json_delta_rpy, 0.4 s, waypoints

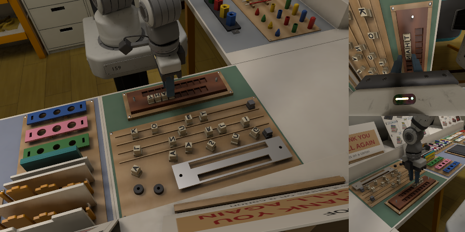R 403 84 858, 0 0 -100, -100 0 0, 26. Camera 922 -12 1349, -64 13 -75, 27 96 -6

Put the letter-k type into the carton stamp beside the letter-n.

{"arm": {"position": {"x": 73.7, "y": -93.1, "z": 1.3}, "rotation": {"roll": 0.0, "pitch": 0.1, "yaw": 0.0}}}
